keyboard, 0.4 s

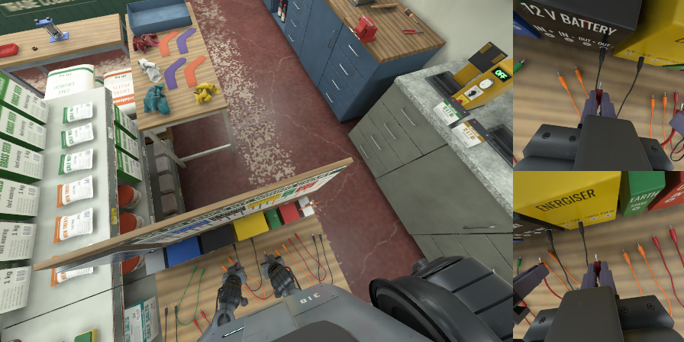R 51 911 -93, -20 95 25, 94 11 32, 11. L -93 941 -133, 1 95 32, 94 -12 32, 11. Base. Camera 1061, 0 93 36, 100 0 0

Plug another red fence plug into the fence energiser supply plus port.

R> a69 f56 w10 i2 j4 x11 L> a39 f40 w26 i4 q1 l2 x11
